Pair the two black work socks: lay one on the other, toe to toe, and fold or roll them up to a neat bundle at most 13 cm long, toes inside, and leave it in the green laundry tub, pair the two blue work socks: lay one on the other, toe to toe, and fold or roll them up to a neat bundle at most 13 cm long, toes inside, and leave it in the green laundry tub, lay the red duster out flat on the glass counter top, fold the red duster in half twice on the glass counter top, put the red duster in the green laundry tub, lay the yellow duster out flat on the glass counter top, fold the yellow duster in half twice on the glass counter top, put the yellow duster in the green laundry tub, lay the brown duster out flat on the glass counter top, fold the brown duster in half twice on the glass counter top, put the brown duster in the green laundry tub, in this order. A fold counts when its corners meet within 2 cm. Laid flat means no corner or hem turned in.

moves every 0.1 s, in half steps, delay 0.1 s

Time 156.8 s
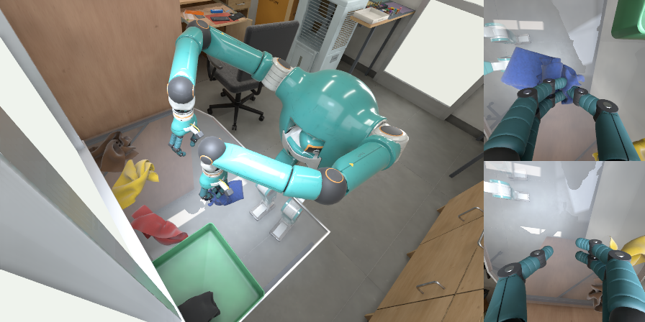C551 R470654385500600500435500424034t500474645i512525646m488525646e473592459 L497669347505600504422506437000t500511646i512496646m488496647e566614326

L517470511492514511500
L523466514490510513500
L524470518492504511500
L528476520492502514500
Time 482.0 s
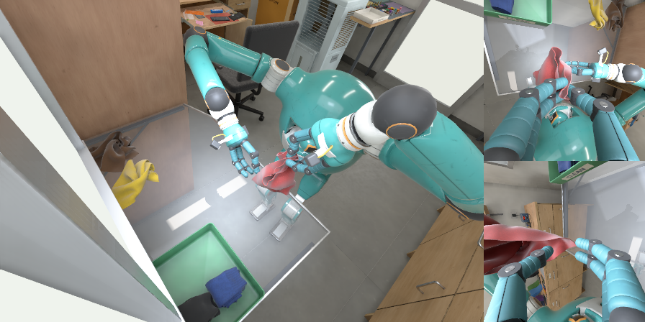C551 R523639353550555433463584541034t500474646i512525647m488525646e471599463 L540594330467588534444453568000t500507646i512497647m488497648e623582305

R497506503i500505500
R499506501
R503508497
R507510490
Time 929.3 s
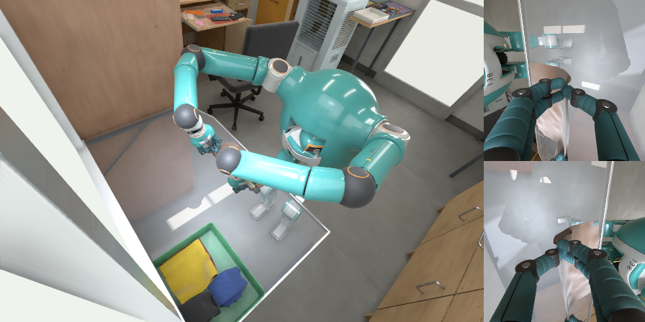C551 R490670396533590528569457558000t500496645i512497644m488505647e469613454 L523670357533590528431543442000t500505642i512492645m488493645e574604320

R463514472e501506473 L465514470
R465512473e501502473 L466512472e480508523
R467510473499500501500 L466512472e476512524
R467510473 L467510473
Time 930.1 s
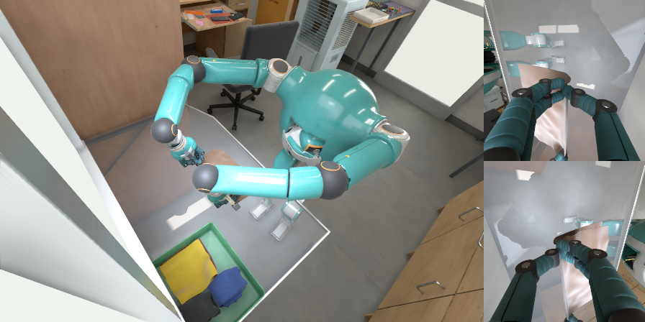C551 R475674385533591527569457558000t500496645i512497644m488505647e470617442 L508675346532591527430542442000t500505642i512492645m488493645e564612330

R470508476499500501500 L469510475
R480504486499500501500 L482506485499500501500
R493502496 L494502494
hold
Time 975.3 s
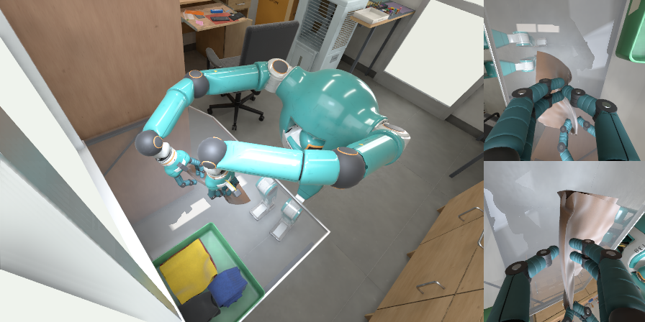C551 R479673366551585512551459576014t500484646i512515647m488515647e474621429 L504659344516598514425521437000t500505642i512492645m488493645e569597328

Rt500505500i500495500m500495500
Rt500505500i500495500m500495500
Rt500505500i500495500m500495500
Rt500505500i500495500m500495500
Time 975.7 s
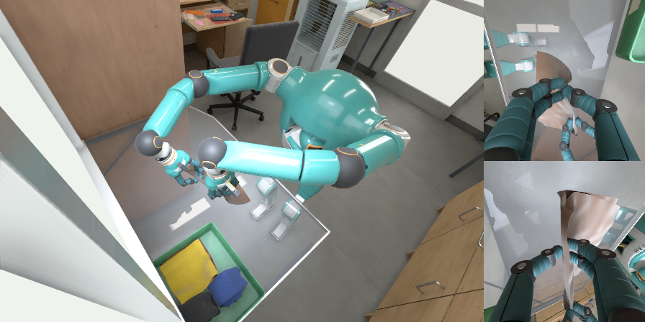C551 R479673366551585512551459576002t500490646i512509647m488509647e474621429 L504659344516598514425521437000t500505642i512492645m488493645e569597328

Rt500505500i500494500m500494500
Rt500506499i500494499m500494499
Rt500505498i500496498m500496498
Rt500515493i500488495m500489495
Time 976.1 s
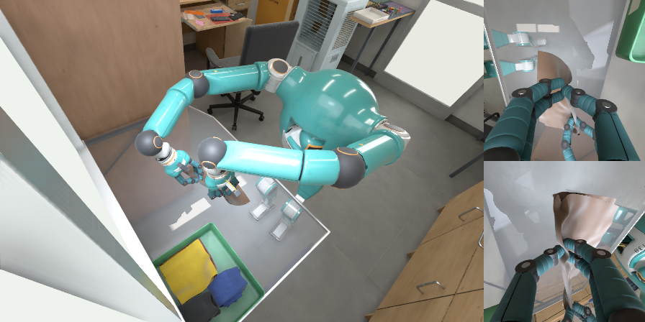C551 R479672366551585512551459576000t500492647i512506648m488506648e474621429 L504659344516598514425521437000t500505642i512492645m488493645e569597328

Rt500523488i500482491m500482491
Rt500526484i500478488m500479489
Ri500479489
Rt500525485
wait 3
R501498501501502501500
R506486506503504508500 L503496500
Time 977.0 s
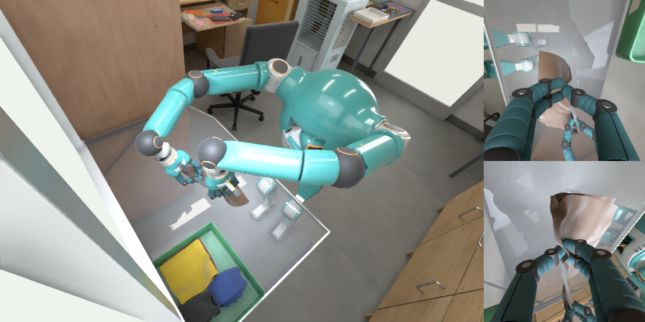C551 R479672366550586512552459575000t500494646i512506648m488504647e474621429 L504660344516598514425521437000t500505642i512492645m488493645e569597328

R509470511501506516500 L507494501
R510462516503508520500 L508492500
R510464516504510518500 L508494500
R507480510503506511500
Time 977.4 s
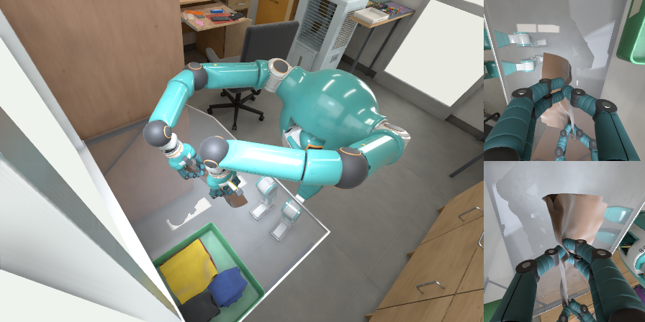C551 R481666369540591511561464571000t500494646i512506648m488504647e472615435 L506658344516598514425521437000t500505642i512492645m488493645e570596327

L500498500
R500500500
hold
hold
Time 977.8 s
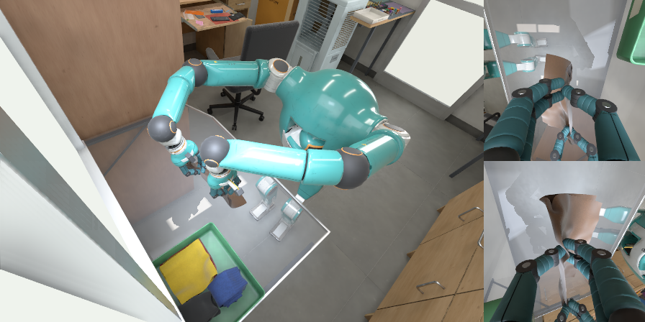C551 R482665369538592511562465571000t500494646i512506648m488504647e472614436 L506658344516598514425521437000t500505642i512492645m488493645e571596327

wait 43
R510478507500504508500 L510484504499500501500
R520456514501506516500e499462521 L517468508497500503500
R526444517500508520500e500454525 L520460511
R526448517501508521500e503456520 L520462511499500501500
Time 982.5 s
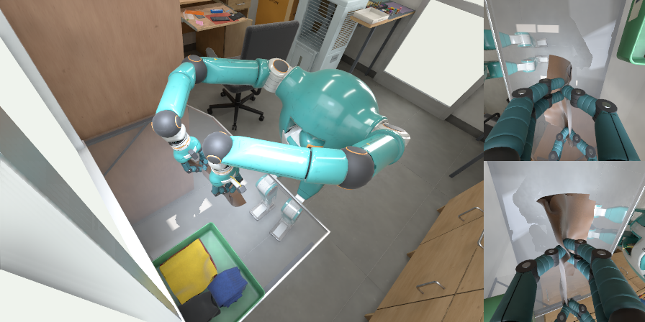C551 R483660370533594511565469569000t500494646i512506648m488504647e472611438 L507655345515598513425520437000t500505642i512492645m488493645e573593326

R524448518503508520500 L521462513499500501500
R528452523503508517500 L524466515499500501500
R534456528501504513500 L530468521
R538458532501502507500 L537466528
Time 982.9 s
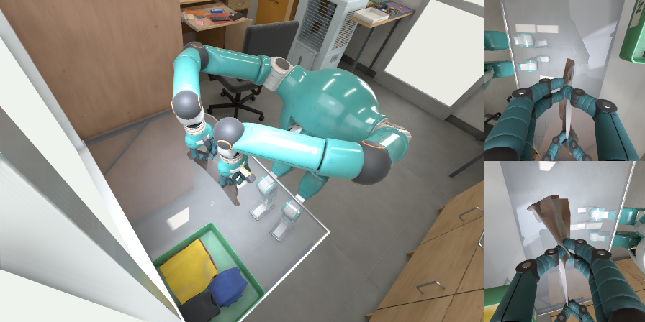C551 R489649375520597510573478565000t500494646i512506648m488504647e472602442 L512647348514598511424518437000t500505642i512492645m488493645e577587325

R541464535503502503500 L543468531
R544466535 L544470532501500499500
R547468538503500503500e504476521 L547472535
R548472539e507472518 L548476537501500496500
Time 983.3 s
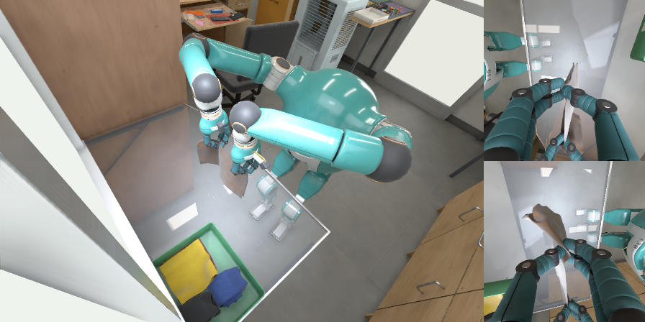C551 R498641382516598511575481563000t500494646i512506648m488504647e473597447 L521640355513598512424518437000t500505642i512492645m488493645e583581323

R550478541504502499500 L551482539503500494500
R551486542506502494500 L551488539504500493500e523480497
R551492542507500493500 L551494539506500494500e523482497
R552496544506500491500 L554496542507500493500
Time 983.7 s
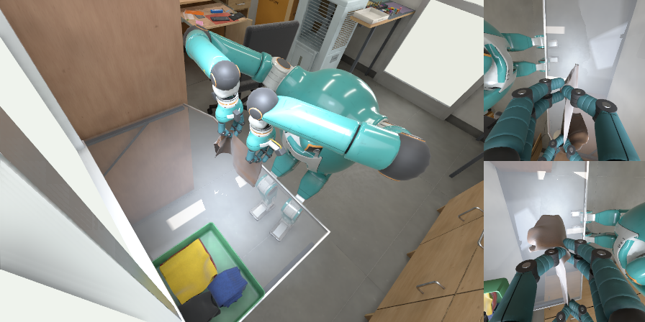C551 R509637391516598513576480562000t500494646i512506648m488504647e473593451 L531636364516598513425521437000t500505642i512492645m488493645e588576322

R552496544506500491500 L555496541506500491500
R548496542507500493500 L551498539504500493500
R531498525 L533500524
R513500510 L513500507
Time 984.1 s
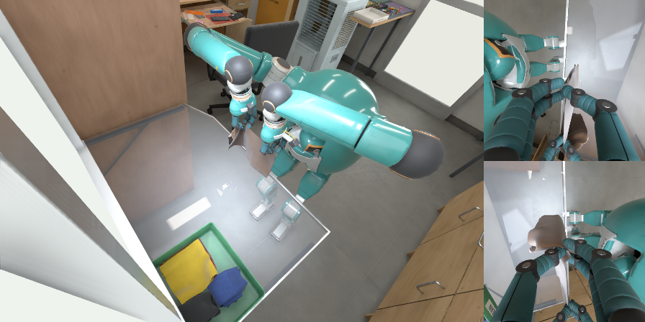C551 R520636400520597517574474561000t500494646i512506648m488504647e473592454 L542635373520597517426526438000t500505642i512492645m488493645e592574321

hold
hold
R497500500
hold
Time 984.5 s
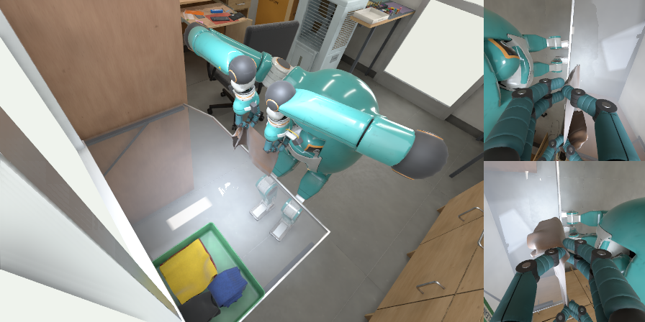C551 R522636401521596518574473561000t500494646i512506648m488504647e474592454 L544635374521596517426527438000t500505642i512492645m488493645e593574321

hold
hold
hold
hold
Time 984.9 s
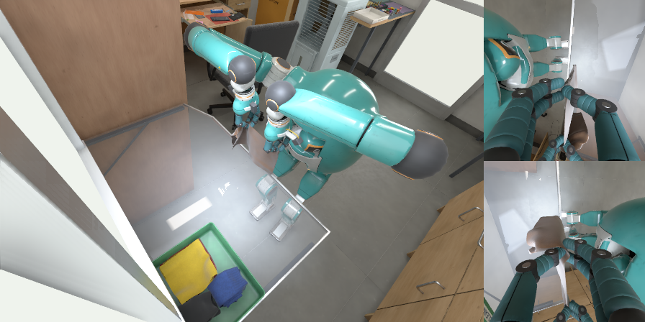C551 R522636401521596518574473561000t500494646i512506648m488504647e474592454 L544635374521596518426527438000t500505642i512492645m488493645e593574321

hold
hold
hold
hold
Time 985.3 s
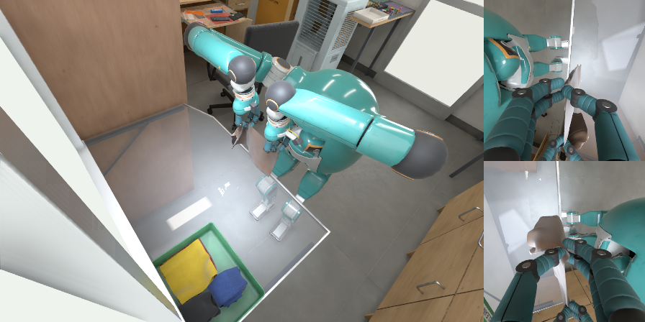C551 R522636401521596518574473561000t500494646i512506648m488504647e473592454 L544635374521596518426527438000t500505642i512492645m488493645e593574321

hold
hold
hold
hold
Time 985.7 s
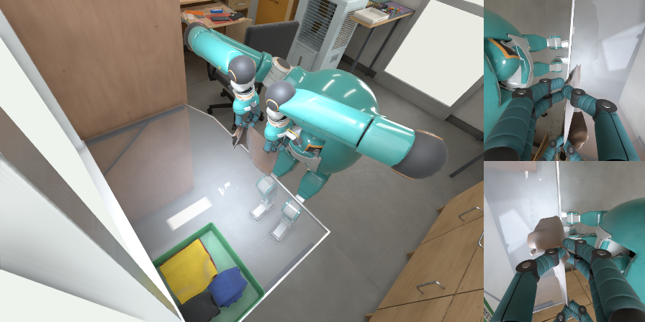C551 R522636401521596518574473561000t500494646i512506648m488504647e473592454 L544635374521596518426527438000t500505642i512492645m488493645e593574321

hold
hold
hold
hold
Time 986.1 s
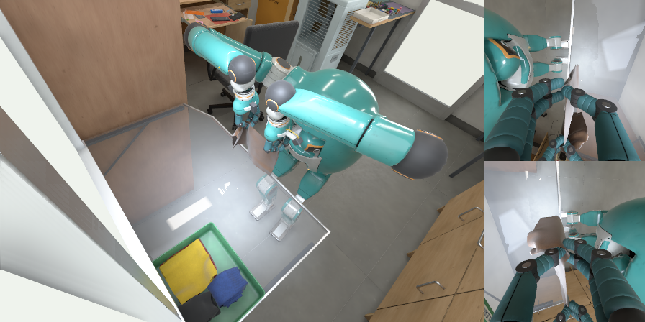C551 R522636401521596518574473561000t500494646i512506648m488504647e473592454 L544635374521596518426527438000t500505642i512492645m488493645e593574321

hold
hold
hold
hold
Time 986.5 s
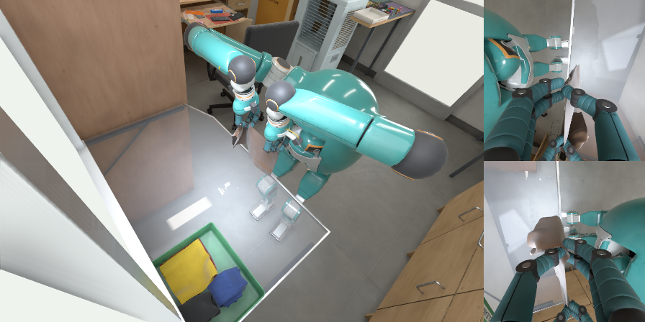C551 R522636401521596518574473561000t500494646i512506648m488504647e473592454 L544635374521596518426527438000t500505642i512492645m488493645e593574321

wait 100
R501500501499514504500 L501500499499500501500
R504502501496528510500e504484518 L503498500496500504500
R504502501494534511500 L503496503493500507500
R504502501496534513500 L503498503493500507500
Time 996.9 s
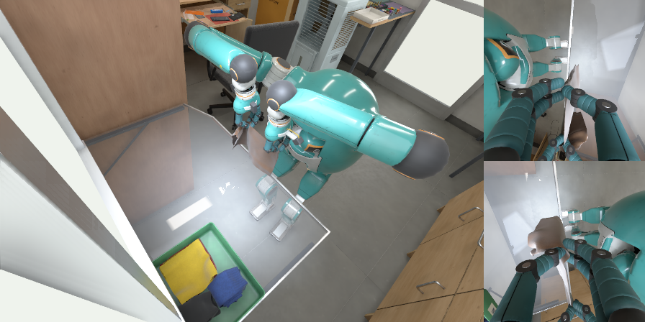C551 R522636401518597513583478551000t500494646i512506648m488504647e474590457 L544634374518597516425524438000t500505642i512492645m488493645e594572321

R504502501497536511500 L504500501494500506500
R503502500497536511500 L504498501494500506500
R504502501497536511500 L504496501494500509500
R504502501496536513500 L504496501494500509500
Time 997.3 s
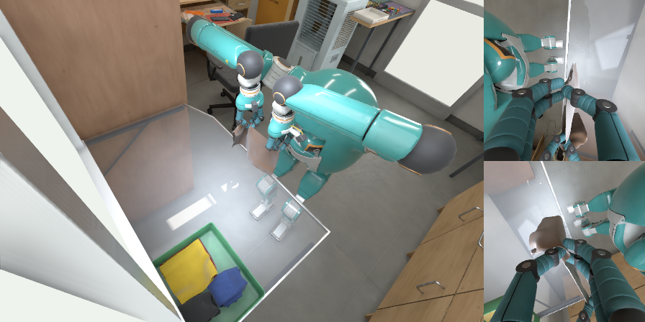C551 R523637401512599507595486529000t500494646i512506648m488504647e475588459 L545634375513598511424518437000t500505642i512492645m488493645e596570322

R504502501496534513500e509482506 L503498500493500507500
R504502501496534513500 L503498500493500507500
R504502501496536513500 L504498501493500507500
R504504501497534511500 L504496501494500506500e503498500
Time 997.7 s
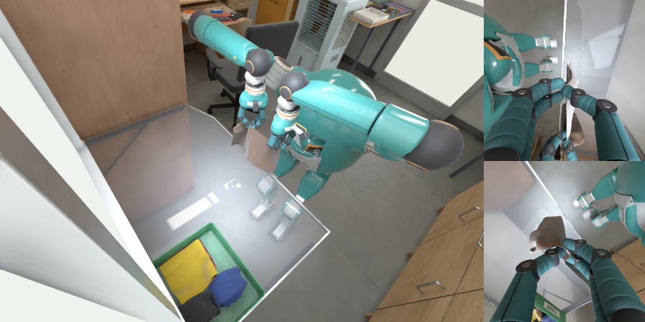C551 R524637401505600502600495507000t500494646i512506648m488504647e476585459 L545633375508599507424511436000t500505642i512492645m488493645e597568323

R503502500499520507500
L500500497499500501500
R497500500500502500500
hold
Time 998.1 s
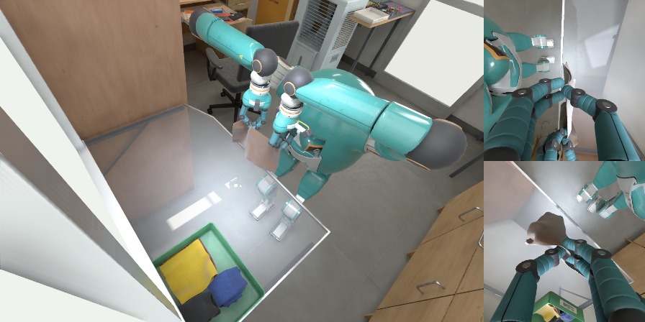C551 R525637401500600500600500491000t500494646i512506648m488504647e477583459 L546633376505600505423507436000t500505642i512492645m488493645e598568323

hold
hold
hold
hold
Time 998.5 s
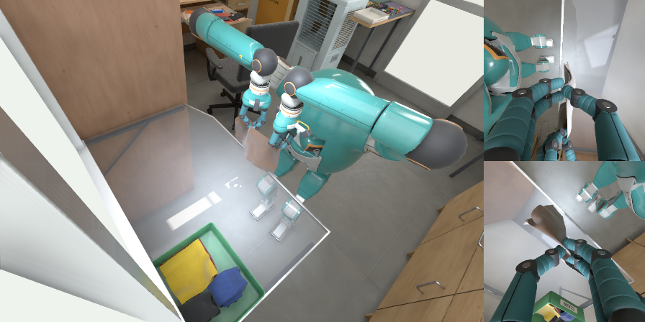C551 R525637401500600499600500491000t500494646i512506648m488504647e477583459 L546633376505600505423507436000t500505642i512492645m488493645e598568323

hold
hold
hold
hold
